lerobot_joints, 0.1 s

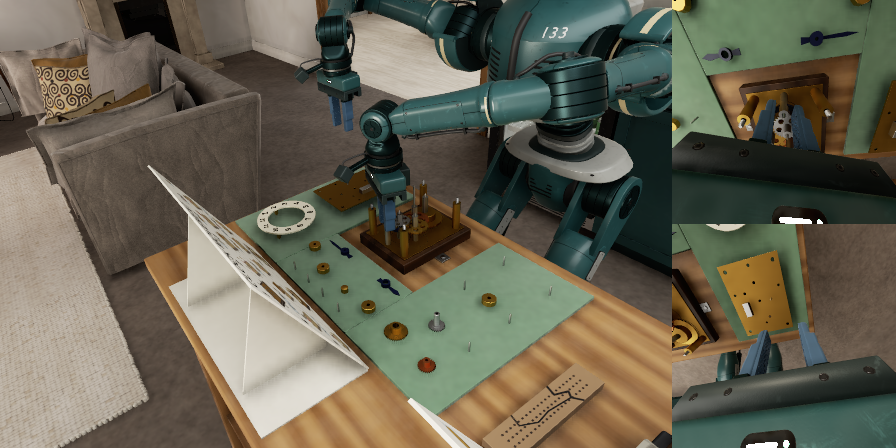R joints 128 63 -124 118 -74 84 -131, 389 -284 169, -1 0 -100, 0 -100 0, 38. L joints 100 8 -110 79 -77 75 -134, 489 -2 77, 0 1 -100, -36 -93 0, 22. Torso joints 349. Base. Camera 976 634 621, -42 -72 -56, -82 56 -10
{"right_j1.pos": 128.4, "right_j2.pos": 63.0, "right_j3.pos": -123.5, "right_j4.pos": 117.6, "right_j5.pos": -74.2, "right_j6.pos": 84.0, "right_j7.pos": -131.3, "right_grip.pos": 34, "left_j1.pos": 99.7, "left_j2.pos": 8.5, "left_j3.pos": -109.7, "left_j4.pos": 78.7, "left_j5.pos": -76.6, "left_j6.pos": 74.7, "left_j7.pos": -134.3, "left_grip.pos": 20, "t1.pos": 348.8, "forward.pos": 0.0, "left.pos": 0.0, "turn_left.pos": 0.0}

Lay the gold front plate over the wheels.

{"right_j1.pos": 128.4, "right_j2.pos": 63.0, "right_j3.pos": -123.5, "right_j4.pos": 117.6, "right_j5.pos": -74.2, "right_j6.pos": 84.0, "right_j7.pos": -131.3, "right_grip.pos": 34, "left_j1.pos": 101.1, "left_j2.pos": 8.4, "left_j3.pos": -110.1, "left_j4.pos": 78.9, "left_j5.pos": -75.3, "left_j6.pos": 74.7, "left_j7.pos": -134.5, "left_grip.pos": 20, "t1.pos": 348.9, "forward.pos": -0.2, "left.pos": 0.2, "turn_left.pos": 0.0}
